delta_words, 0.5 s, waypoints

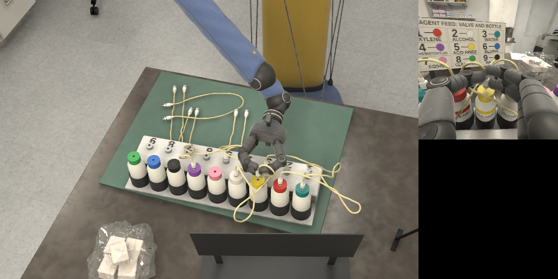R 26 1358 1004, -31 11 -94, -95 3 32, 0, tips 0 -16 159, 15 4 161, -15 11 160. Base. Camera 1548, -6 77 64, 100 8 0

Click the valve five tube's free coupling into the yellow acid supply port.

R left 1 down 9 near 4 tipnear 1 close 1t500510494i500492495m500491496 B500501500
